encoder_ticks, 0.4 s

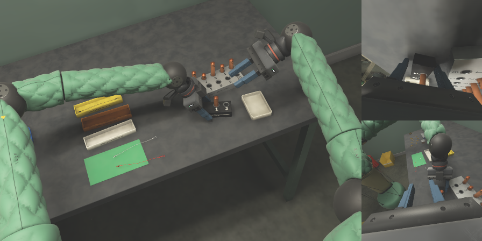R joints 91 -2 -80 45 144 -97 94, 851 262 217, -67 55 -50, 63 77 0, 38. L joints 110 61 -120 101 108 -47 -24, 835 362 25, 29 -41 -87, 81 58 0, 65. Torso joints 503. Camera 154 -126 1043, 46 42 -79, 58 -81 -10
3085,2030,1137,2561,3688,942,3117,38,3294,2742,684,3193,3281,1509,1778,65,503

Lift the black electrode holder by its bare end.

3085,2030,1137,2561,3688,941,3117,38,3290,2739,685,3191,3279,1513,1779,65,503
